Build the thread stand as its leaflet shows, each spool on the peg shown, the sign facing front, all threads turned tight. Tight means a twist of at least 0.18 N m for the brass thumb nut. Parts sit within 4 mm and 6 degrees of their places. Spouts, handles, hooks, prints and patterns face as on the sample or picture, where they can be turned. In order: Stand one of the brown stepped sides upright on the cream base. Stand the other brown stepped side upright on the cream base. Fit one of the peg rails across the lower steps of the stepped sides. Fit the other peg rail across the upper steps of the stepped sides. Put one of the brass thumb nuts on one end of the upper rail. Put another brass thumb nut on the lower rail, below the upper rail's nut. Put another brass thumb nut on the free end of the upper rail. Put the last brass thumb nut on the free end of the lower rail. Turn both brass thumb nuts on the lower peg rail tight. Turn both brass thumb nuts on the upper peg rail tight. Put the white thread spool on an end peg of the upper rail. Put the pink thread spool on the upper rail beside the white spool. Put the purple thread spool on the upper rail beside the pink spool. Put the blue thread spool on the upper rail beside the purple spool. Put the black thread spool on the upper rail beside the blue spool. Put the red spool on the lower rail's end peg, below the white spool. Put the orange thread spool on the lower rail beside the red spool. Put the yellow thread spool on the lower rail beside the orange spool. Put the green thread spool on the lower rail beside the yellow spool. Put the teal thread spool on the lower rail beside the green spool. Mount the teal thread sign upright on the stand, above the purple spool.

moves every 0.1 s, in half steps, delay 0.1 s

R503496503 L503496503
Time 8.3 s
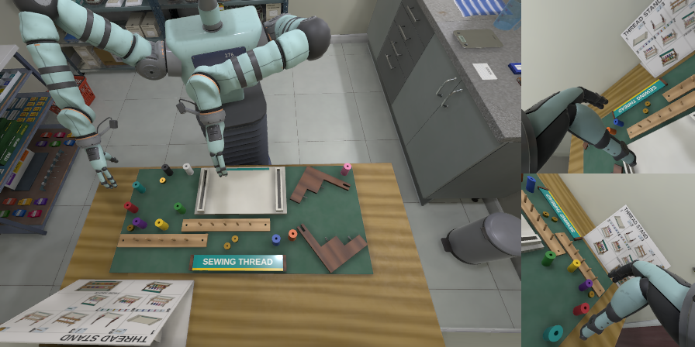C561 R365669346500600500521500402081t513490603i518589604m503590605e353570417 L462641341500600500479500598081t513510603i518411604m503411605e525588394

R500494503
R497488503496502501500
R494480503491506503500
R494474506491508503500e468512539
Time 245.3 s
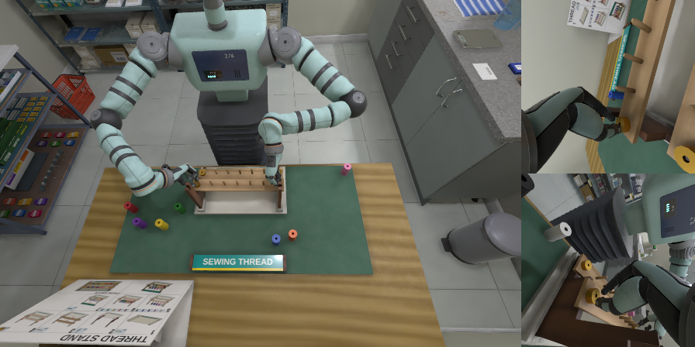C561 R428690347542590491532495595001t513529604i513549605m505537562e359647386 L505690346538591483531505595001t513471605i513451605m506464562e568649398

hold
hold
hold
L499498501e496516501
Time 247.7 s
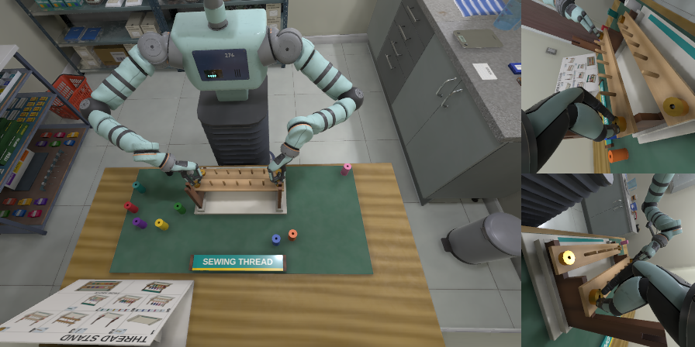C561 R428692348511591460598498521002t511529604i513550605m505537562e343649399 L505692347511591459594504533001t511470604i513450606m506464562e575666419

R508506503500598497500e521570513 L506504497501588501500t503501500
R507504499499604499500i500500501e548584495 L507504496500592503500t503501500
R506500497499598499500t505501500 L506500497500586503500
R504496496499578499500 L503496497500568500500t503500501
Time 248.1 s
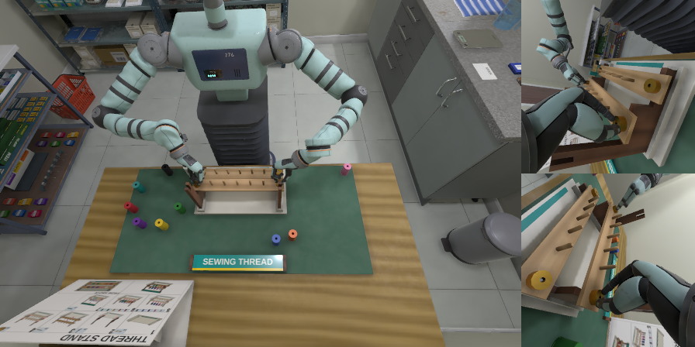C561 R429692348481591462586496449002t511529605i513550606m505537562e347659401 L506692347482590461594505467002t512471604i513450606m506464562e575660415

R503492497497534500500t505500500 L500492497500530500500
R500488503499484501500 L497488500500486500500
R496488510501440501500t504503499 L494488506501448499500
R493492510503410500500t502504499 L494492508501420499500t499500500
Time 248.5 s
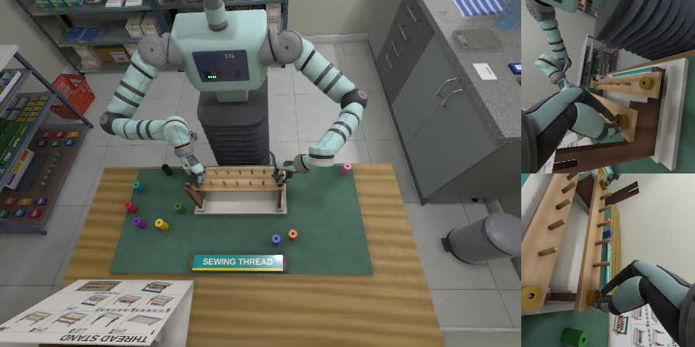C561 R429690347477590464580496440004t515527605i513549606m505537562e352663398 L506690346479591464591505459001t515471605i513451605m506464562e573658410

R490496507501398499500t498502499i500500499 L493496507499410499500t498500500
R490496501500398497500t497500500e472448505 L493498504497410500500e511508526
R489498494501398499500e500476489 L492498500499410501500e491528508
R492496491501392499500 L492498497500404500500
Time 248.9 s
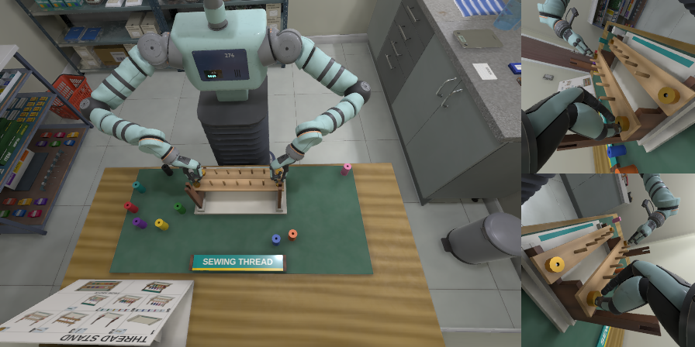C561 R428690348507591459599497511001t514530604i513549605m505537562e342650401 L505690348507591458597504524001t513471605i513451605m506464562e578658418

R497494494502386496500 L493498496500398500500
R497496497502386496500 L497496494497398500500e429566457
R497498497501396499500 L497496497497408500500
R499504499500418500500 L497502500499428499500
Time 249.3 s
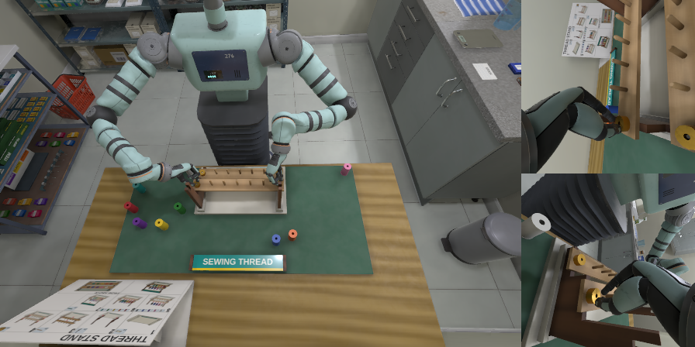C561 R428690347537591479558495581002t513529605i513549605m505537562e351650392 L505690346532591474555505584001t513471605i513451605m506464562e568669413

R501508501500452500500 L499508501500458497500
R501506504500500503500 L500508503500500497500
R501504507500546503500 L503504506500542497500t500500499
R503506509499582501500 L506504506501574499500
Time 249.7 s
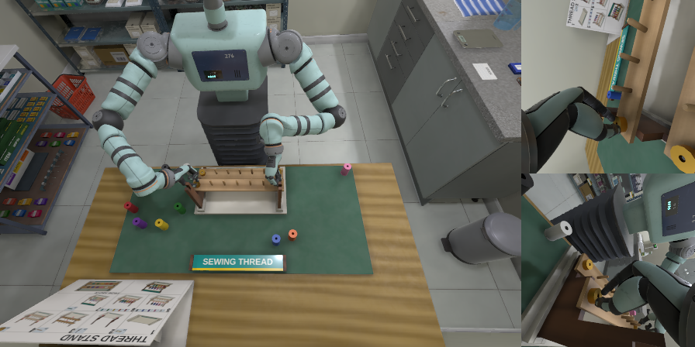C561 R428691347540591487541495591001t513529605i513548605m505537562e360649386 L504691347536591479539505592001t512471605i513451605m506464562e559675409

R504506507499604501500i500502501 L507506504501592499500
R504506504500614500500i499503502 L508506503501602499500t501500500
R506508503500614500500i499504502 L510504502501602501500
R508508500500606500500 L513504496500596503500t502499500e531440509
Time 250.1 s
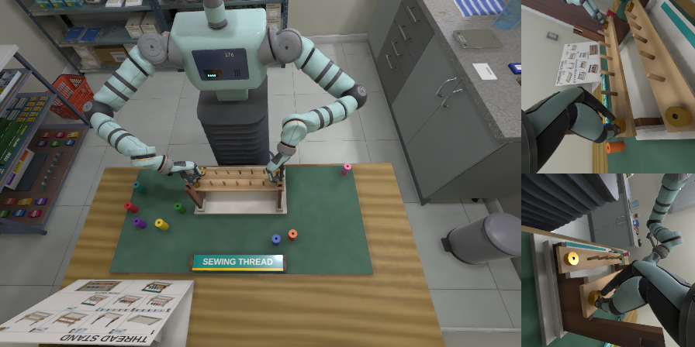C561 R428691348517591462594497535001t513528605i513547605m505537562e345651398 L504692348516591461589503545003t512472604i513449606m506464562e576661416

R510508499500600497500i499505501e504540516 L513504490500592503500e509470492
R510508493500602497500e532578505 L510502488501592501500
R507506490499606499500i499508502e557580487 L506502489500594503500
R505498487497590497500i498510503e563558479 L503496489500580503500t499500501
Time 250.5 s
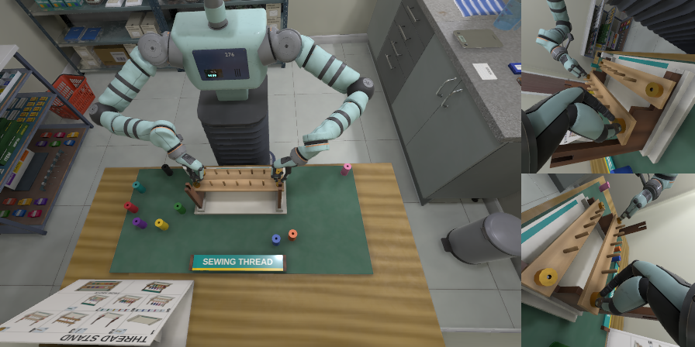C561 R429691349486591460591497459000t513529605i514544604m505537562e345657401 L506691348487591460597504477001t515471604i513450606m506464562e579652415

R502490487497568497500i498512503 L500490489500560503500t498500501
R499490493499538499500i499509502 L497488491500534503500t498500501
Ri500499500 L497490500500512500500t499500500
Ri501495499 L497492508
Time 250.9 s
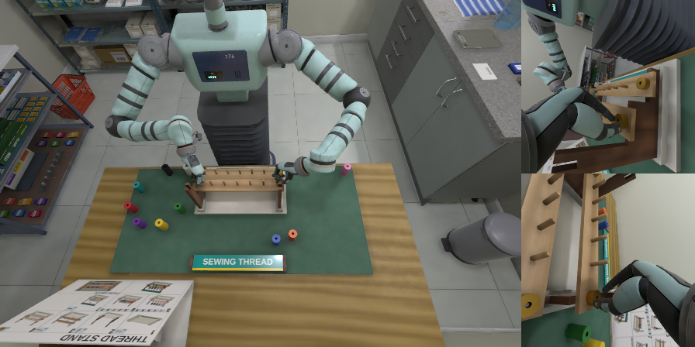C561 R429691347471590469567495426006t513527605i512555607m505537562e356666397 L506691346472591468582506443001t513471605i513451605m506464562e574653407

hold
hold
hold
R500500497 L500500497
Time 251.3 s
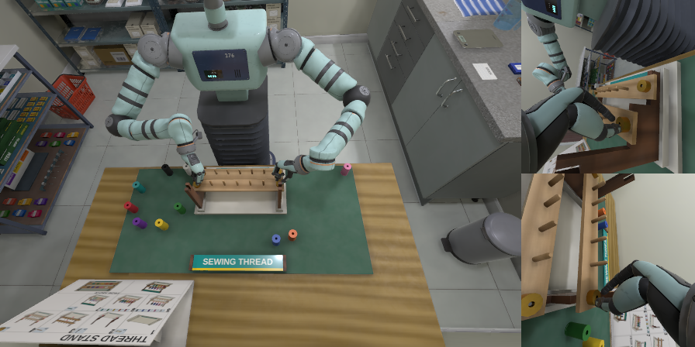C561 R429690348471590468567495426002t513529605i513550606m505537562e356666397 L506690347472591468582505443001t513471605i513451605m506464562e574652407

hold
L499498501
hold
hold
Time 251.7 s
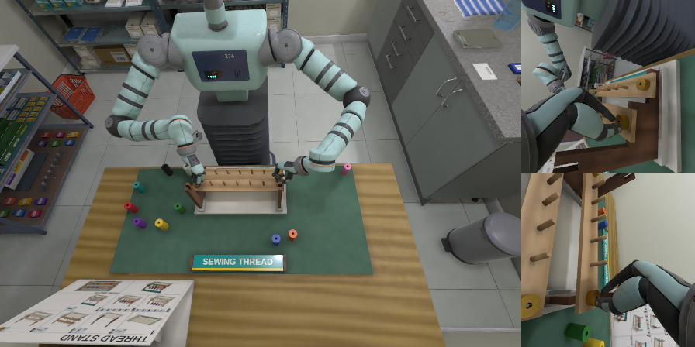C561 R429690347471590468567495426002t513529605i513550606m505537562e356666397 L506690346472591468582505443001t513471605i513451605m506464562e574653407

hold
R497496500500480500500t500495500i500505500 L497496500500478500500t500505500i500495500
R494496500500456500500t499489500i499510500 L494496500500450500500t500511500i500489500
R490498504501432501500t500490500 L493498504500422497500
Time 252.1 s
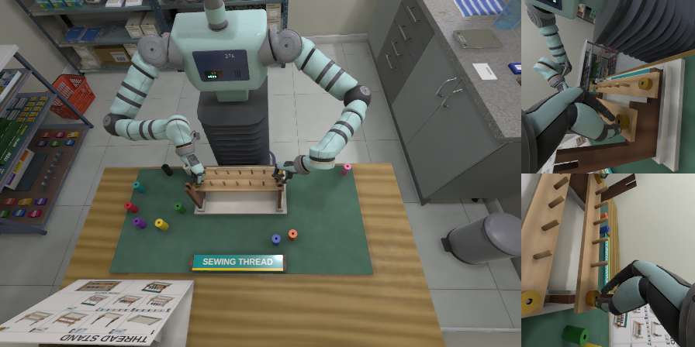C561 R429690347475590465575495434005t513527605i513552606m505537562e354665398 L506690346476591465588505454004t513473605i513449605m506464562e574653408

R490498507501412501500 L491498505500402497500
R491496505501408499500i500503500 L491496505500398500500e518492527
R490498501501410499500e476454504 L490496504499400501500e493540515
R490498496501408499500e499476490 L492498500499398501500e468574495
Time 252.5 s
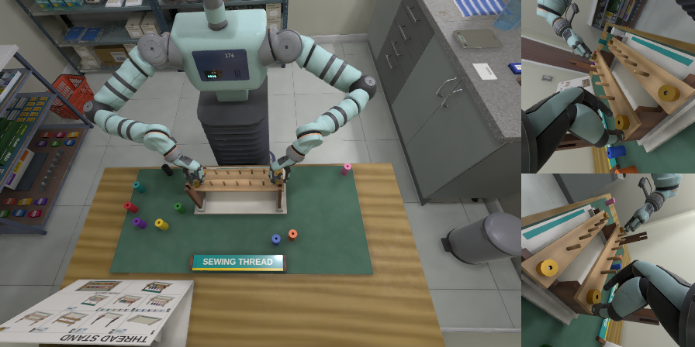C561 R428690348499590457600497491017t513519605i513560606m505537562e343653402 L505691347507591459597503523017t513481605i513440605m506464562e580650416

R494496494501406499500 L494498494497394500500
R497498497500416497500 L494498494497404500500
R497500500500434497500 L496498496496424498500
R500506503499460501500 L497506500502454496500
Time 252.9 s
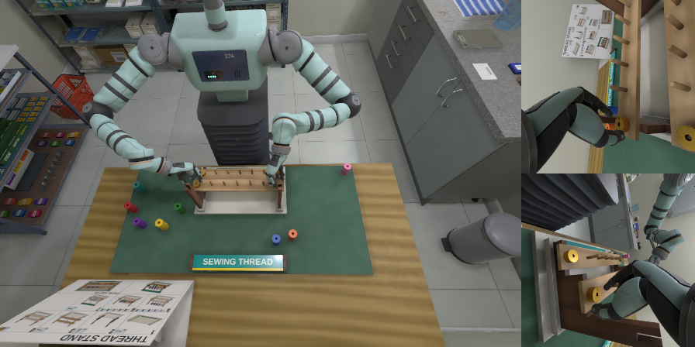C561 R428690347526590466585496553018t513518605i513561606m505537562e345651398 L505691346531591473557505582017t513482605i513440605m506464562e571665411

R503510506496484507500 L499512501507482493500
R503512506494496508500 L500512503507496493500
R501510504 L500510503
R500506503 L501506501
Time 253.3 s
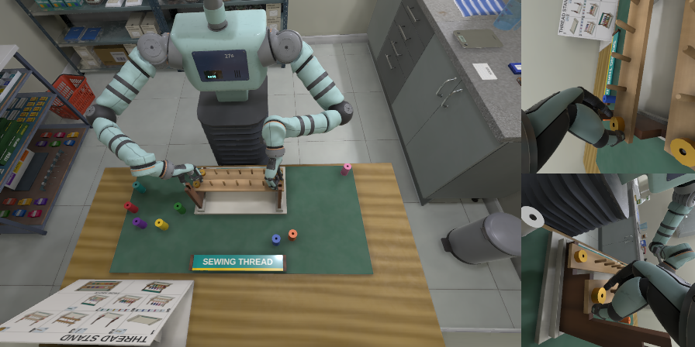C561 R428693347527590467577500564018t513518605i513561606m505537562e348652395 L505693346538591481545501589018t513482605i513440605m506464562e564669407

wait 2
Li499499500
hold
Ri500500499
hold
R500496503
hold
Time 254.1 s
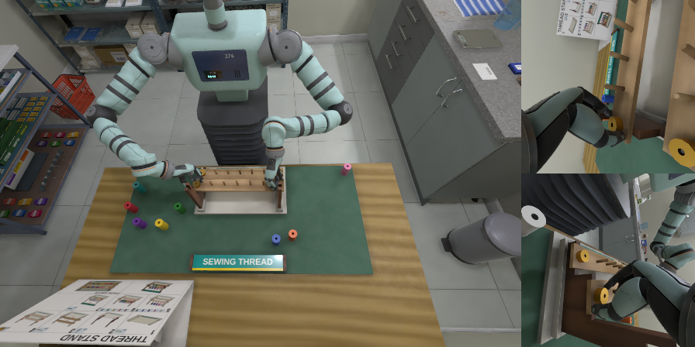C561 R428694347527591467577501564018t513518605i513560605m505537562e348652395 L505694346538591481545500589018t513482605i512439605m506464562e564669407

hold
R504496502t500502500 L503498503t500498500i500502500
R506496503500498500500t500506500i500497501 L504498504500502500500t500494500i500506500
hold
Rt500503500i500496500 Lt500495500i500506500
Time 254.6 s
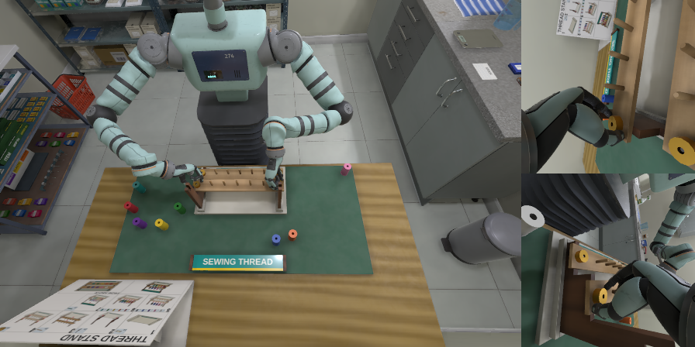C561 R428694347527591467577500564016t513520605i513560605m505537562e349652395 L505694346538591481545500589016t513481605i512441605m506464562e564669407

Rt500500499i500494500 Lt501500500i500506500
Ri500494500 Lt501498499i501502499
Ri500495500 Lt502485496i503514496m500500499
R501496501t501508499i501494498 Lt503472490i505525489m500500497
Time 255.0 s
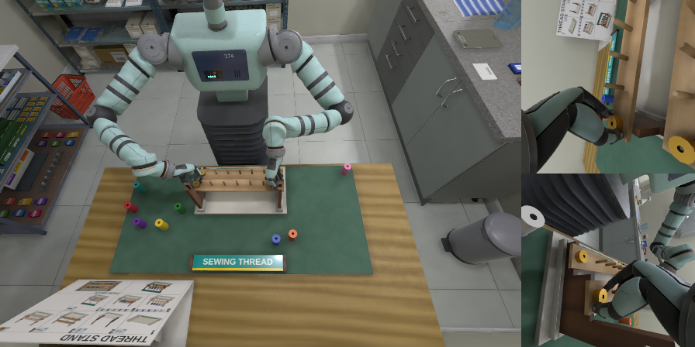C561 R428694347527591467577500564013t513520604i513555606m505537562e349652395 L505694346538591481545500589013t512480605i512445606m506464562e564669407

Rt502519495i503484494m500500498 Lt504465484i506531483
Rt503529489i505475488m500500497 Lt503469487i505528486m500500497
Rt503531487i505472486 Lt505468486i506530485m500500497
Rt503531487i506471485m500500497 Lt505469486i506528486
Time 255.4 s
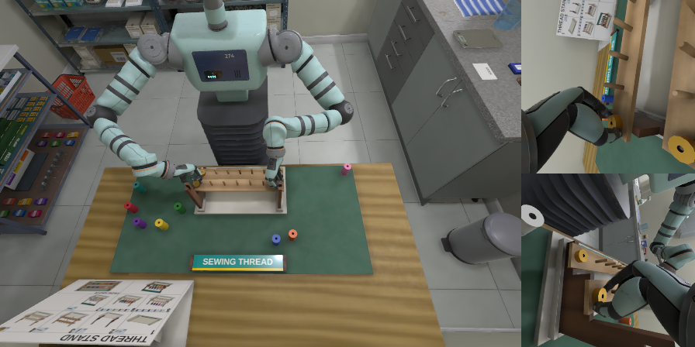C561 R429694347527591467577500564010t513523604i513553605m505537560e349652395 L505694346538591480546500589009t512477604i513447605m506464559e564669407

Rt502527489i505474487 Lt504476491i504521491m500500497
Rt503530487i506471485m500500497 Lt503484495i502514495
R498496504500504500500t503531486i506470484 L500496503500504500500t503478493i503519493m500500497
R501496504500524500500m500500497 L501496504500524500500t504475491i504523491
R503496506500546500500 L503496506500546500500t504472489i505526489m500500498
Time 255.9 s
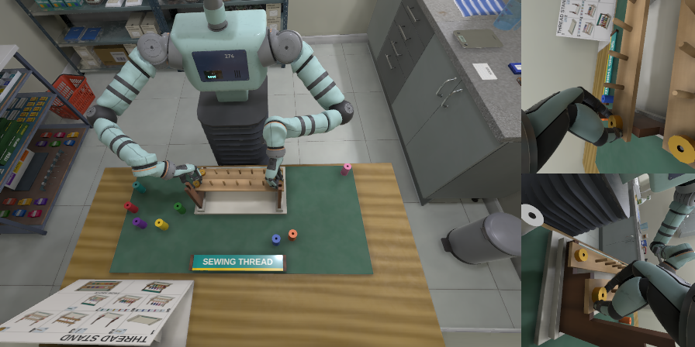C561 R429694347527591467577500563008t513524604i513553605m506537557e349652395 L505694346537591480547500588010t512477604i513447605m506464555e565669408

R501496507500552500500m500500498 L503498506500552500500t503475491i504523491m500499498
R501496507499546499500 L501498504499546501500t501473489i504526488
R500494506499526499500t507531486m500501498 L500498503499526501500t500471487i505530485
R500494506t509531485i505473485 Lt500469485i506533482
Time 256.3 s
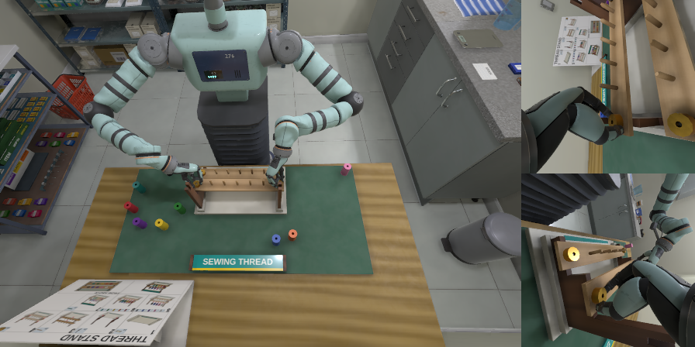C561 R429694347514591460594500533007t508524604i514551604m506537554e344651399 L505694346529590468574500567008t516475604i513446606m506463553e573662413

R498494504500502500500 L499498501500502500500
Rt511532485
L499498501500504500500t499469485
L500500503500520500500
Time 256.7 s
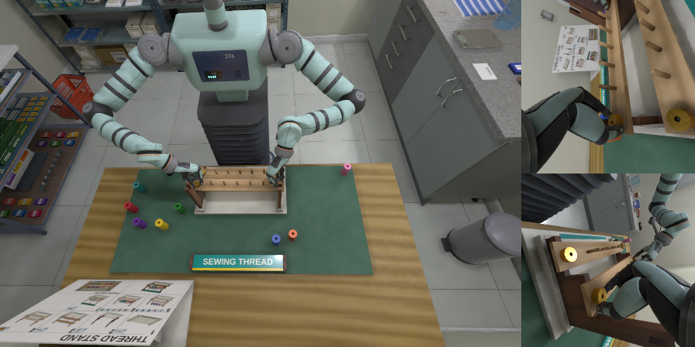C561 R429694347513591460595500530007t508524604i514550604m506538553e344651399 L505694346528591468576500565008t517475604i513446606m506463553e574661413

L500498503499534501500
L500498503499526501500
Rt512532485i505474486 Lt497470486
hold
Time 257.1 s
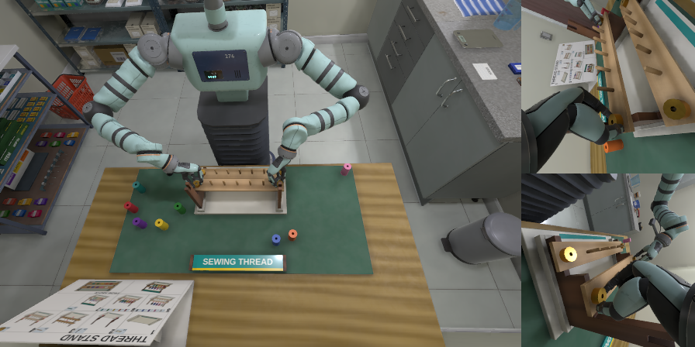C561 R429694347513591460595500530007t508524604i514550604m506538553e344651399 L506694346522591464586500551008t517474604i513446606m506463553e576658415

hold
L497500503500512500500
L498500504500520500500
Rt512532484i505475487 L500500503499514501500t496470486
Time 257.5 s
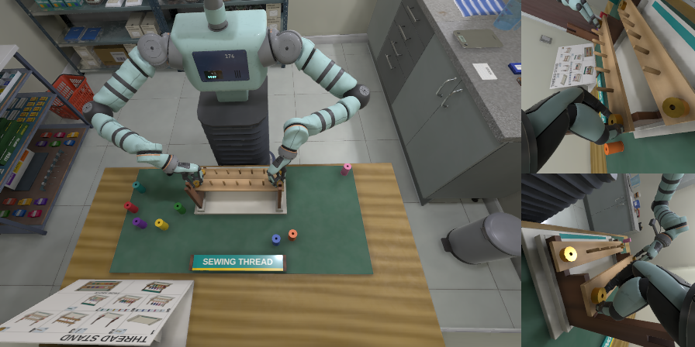C561 R429694347513591459595500530008t509524604i513550604m506538553e344651399 L506694346520591463588499547008t517474604i513446606m506463553e577657415

hold
Lt495471486i507534481
hold
R500496503500500500500 L500496503500500500500
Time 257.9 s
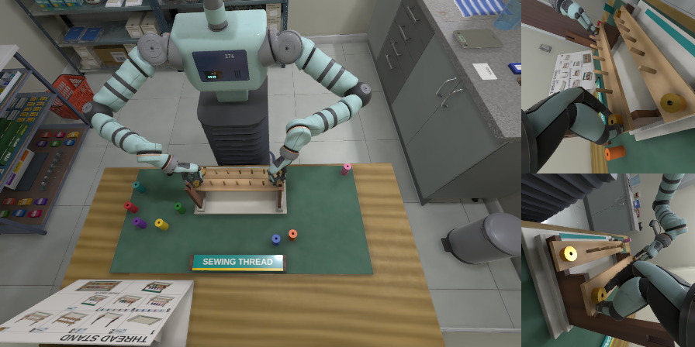C561 R429694347513591459595500530007t509524604i514550604m506538553e344651399 L506694346518591462591500542008t517474604i513446606m506463553e578656415

Rt513532485
Lt494471486
hold
Rt510528488i504478489 Lt495474489i506530485
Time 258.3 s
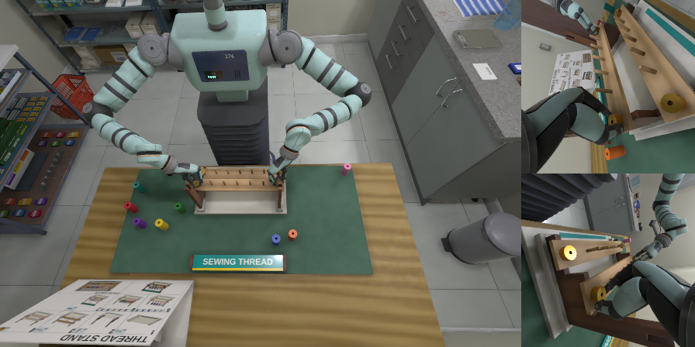C561 R429694346513590459595500531007t511525604i514550604m506538553e344651399 L506694346518591462590500543008t517474604i513446606m506463553e578656415

Rt504512497i501490497 Lt497489497i503514496
Rt499500500i500501500 Lt500501500i500499500
Rt500499500 Lt500501500
Rt501499500i501502500 Lt500502500i500499500
Rt501499500i500502500 Lt500502500i500499500
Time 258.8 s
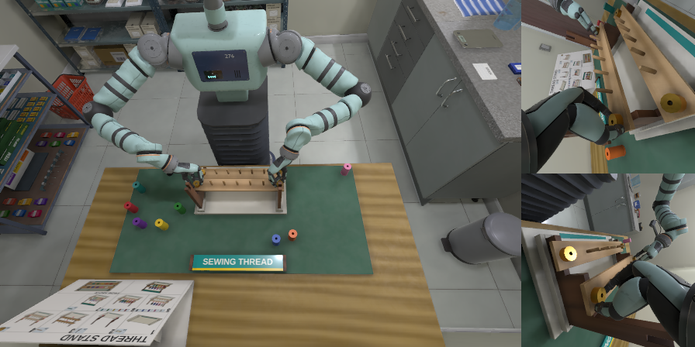C561 R429694347513591459595500530011t510522604i513552605m506538553e344651399 L506693346518591462590500543010t518476604i512443606m506463553e578656415

Rt502497499i500504500 Lt499504500i500497500
Rt503494500i500507501m500499504 Lt497507500i500495499m500501504
Ri499506501m500500505 Lt496507500i500496499m500500505
Rm500500505 Lt496503500m500500505
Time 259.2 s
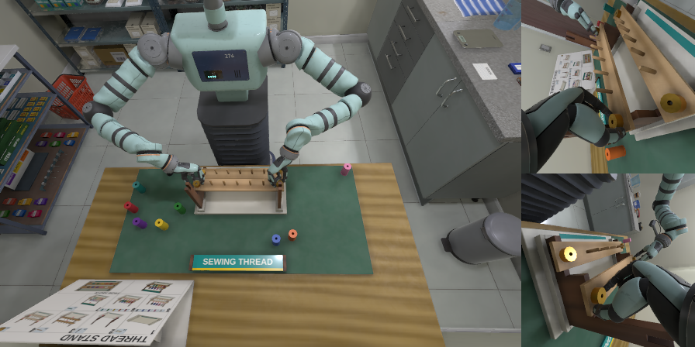C561 R429694347513591460595500530017t512518604i514558605m506538554e344651399 L506693346518591462591500542017t516481604i512440606m506463554e578656415

Rt501500500i499502500m500500505 Lm499500505
R499498501 Li500501500m499500505
Rt500502500m500499504 Li500501500
Rm500500502 Lm500500502
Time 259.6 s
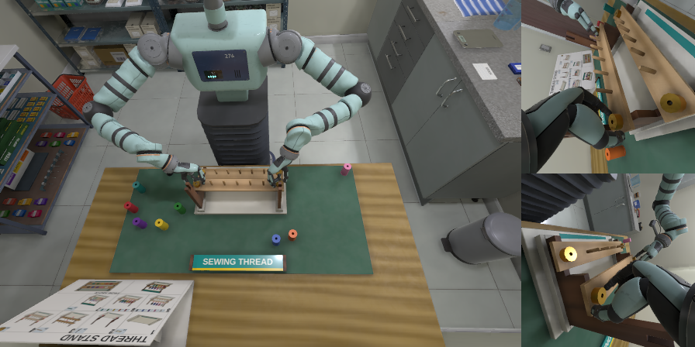C561 R429694347513591460595500530020t513516604i513561605m506537560e344651399 L506693346518591462591500542019t513483604i512438605m505463561e578656415

hold
Rm500500501 Lm500500501
hold
hold
L498496504500502500500
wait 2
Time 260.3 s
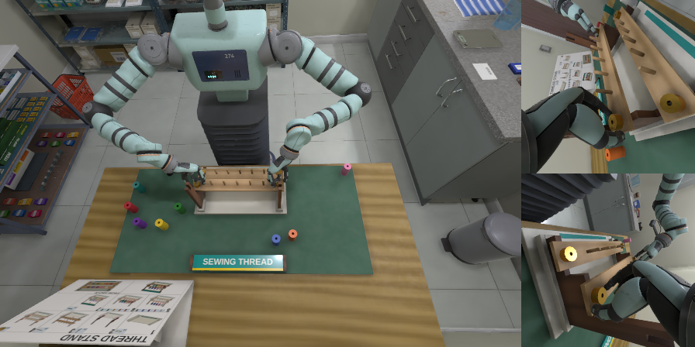C561 R429694347513591460595500530019t513518604i513561605m506537562e344651399 L506693347518591462591500542019t513483604i512439605m505463562e578656415

R498496504500486500500 L499498501500490500500
R497496506500472500500 L499500501500476500500
R496496504500464500500 L496500501500460500500
R496496501500464500500 L494498500500450500500
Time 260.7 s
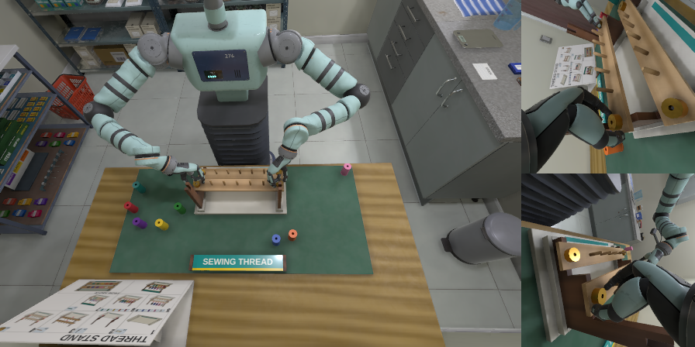C561 R429693347518591462590500543019t513518604i513561605m506537562e345651398 L506694347522591465585500553019t513483604i512439605m505463562e577657415

R499498501500472500500 L496496498499454499500
R499498501500482500500 L497496500499466499500
L499496501500478500500
L500496503500488500500
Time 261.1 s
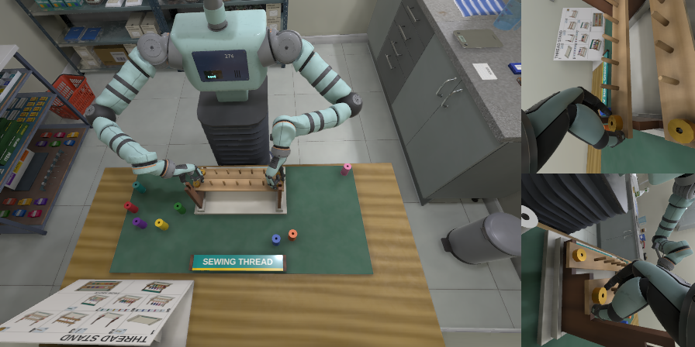C561 R429693347525591466580500559019t513518604i513561605m506537562e348652396 L505694346532591473565500576019t513483604i512439605m505463562e571663411

L500498503500494500500
hold
hold
R500498503500498500500t500502500i500497500 Lt499498500i500502500
Rt500504500i500495500 Lt499496500i500504500
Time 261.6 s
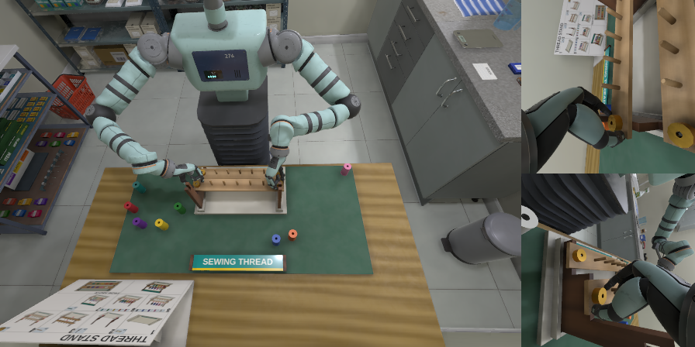C561 R429693347525591466581500559019t513518604i513561605m506537562e348652396 L505694346533591474562500579019t513483604i512439605m505463562e570664410

Ri500495500 Li500504500
Rt500504500i500494500 Lt500497500i500504500
R498496504t500499500i501494500 Lt500497500i500504500
Ri501494500 Li500504500
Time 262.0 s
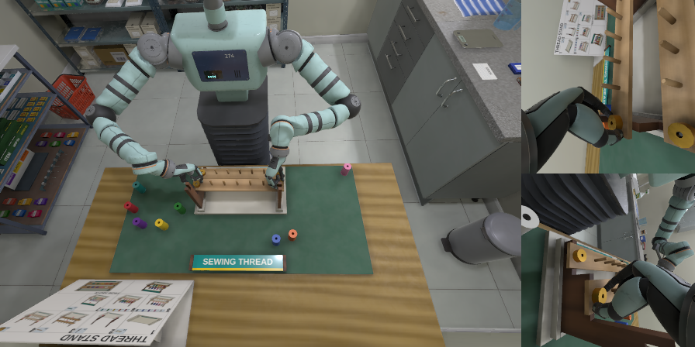C561 R429694347525591466580500560013t513521604i513556605m506537562e348652396 L505694346533591474562500579014t512479604i513442605m505463562e570664410

Rt500506499i501493498 Lt500502500i500505500
R500498503t502520494i503481492m500500498 Lt501495499i501507498
Rt503531488i505471485m500500497 Lt502482494i503519493m500500498
Rt504533486i506469483 Lt503471489i505528487m500500497
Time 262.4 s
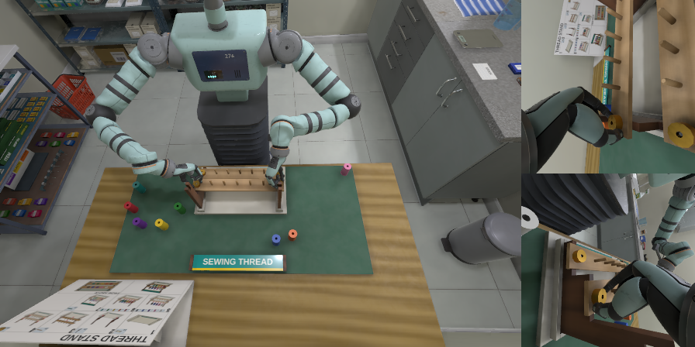C561 R429693348525591466580500560011t513521604i513553605m506537562e348652396 L505694346533591474562500579012t512479604i513444606m505463562e570664410

R498496504m500500497 Lt504470487i506529486
Rt504532486i506469483 Lt504469487i505529486m500500497
Rm500500497 Lt505469486i506530485
Lm500500497
R498496504499504501500 L500496503500504500500t505469486
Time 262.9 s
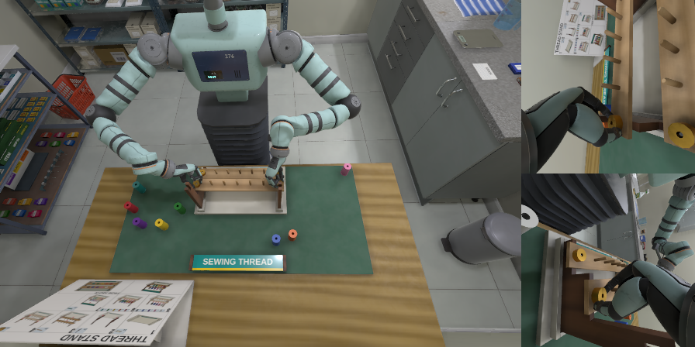C561 R429694347525591466580500560009t513523604i513552605m506537558e348652396 L505694346533591474562500578009t512476604i513446605m505463558e570664410

R500496506499524501500m500500497 L501496504500526500500m500500497
R501496507500546500500 L503496506500546500500
R501496507500552500500 L503496506499552501500
R501496507500544500500m500500498 L501496504499546501500i506531484m500500498
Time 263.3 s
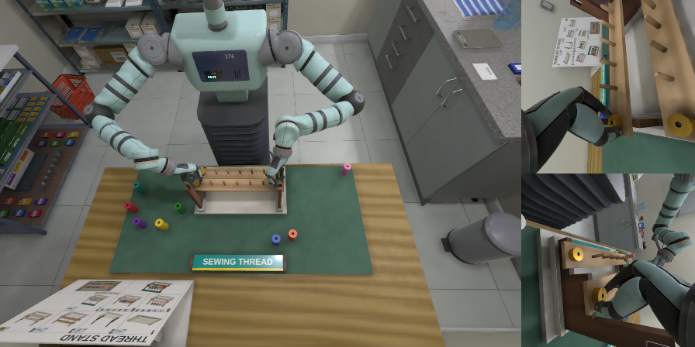C561 R429694347518591462590501544008t511523604i513551605m506537555e345651398 L505694346528591469575499566008t514476604i513446605m505463555e574661412

R501494507499526499500 L498496504499526501500
R500494506499510499500t510532485i506471484m500501499 L497498503500508500500t499471486m500499498
L497498503500502500500
hold
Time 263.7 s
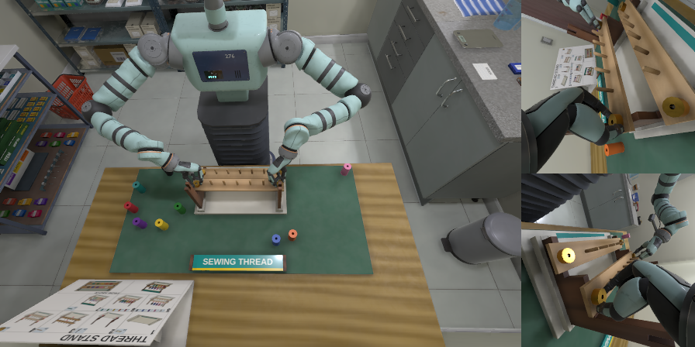C561 R429694347510591459597500524007t507523604i514550604m506537553e343651400 L506694346520591463588500548008t517475603i513446605m505463553e577656415

Lt497471487
Rt512533485i506473485 L497498503500504500500
L498498504500518500500
L498498504500532500500
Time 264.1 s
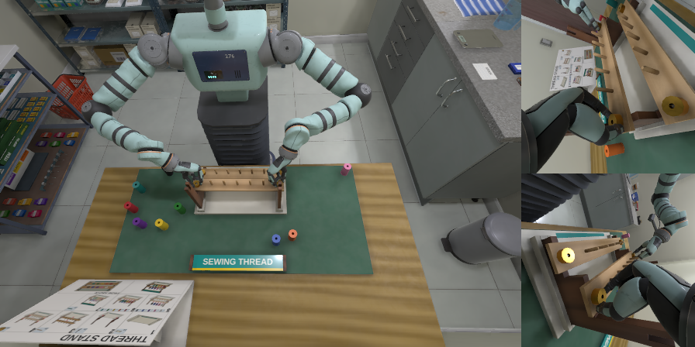C561 R429694347510591459597500524008t508523604i513550604m506538553e343651400 L506694346519591462589500545008t517475603i513446605m505462553e577656415

L498498504500524500500
Lt496472487i507532483
Rt513533484
hold
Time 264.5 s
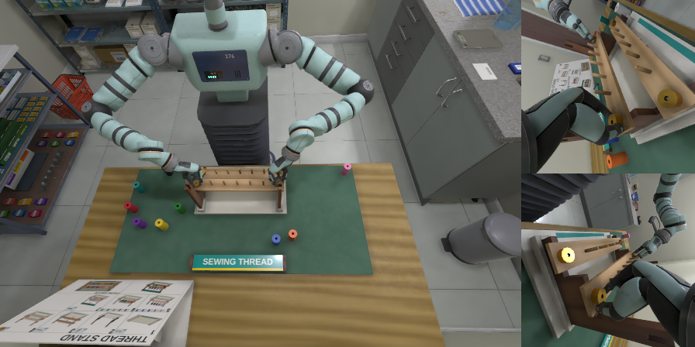C561 R429694347510591459597500524008t508523604i513550604m506538553e343651400 L506694347514591460594500533008t518474603i513446605m505462553e579653415

R498496504 Lt494472487i506533482
hold
hold
hold
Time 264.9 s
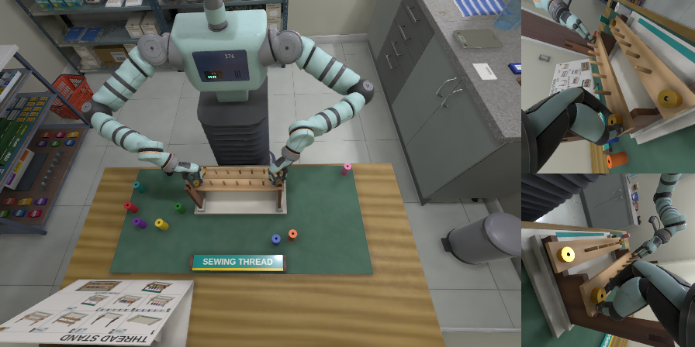C561 R429694347510590459597500524008t509524604i513550604m506538553e343651399 L506694347514591460594500533008t517474603i513446605m505462553e579653415

Rt511529488i505477489 Lt496476490i505529486
Rt505513497i502490497 Lt498489497i502513496
Rt500499500i500501500 Lt501500500i500499500
Lt500501500
Rt501499500i500501500 Lt500501500i500498500
Rt501499500i500501500 Lt499502500i500498500
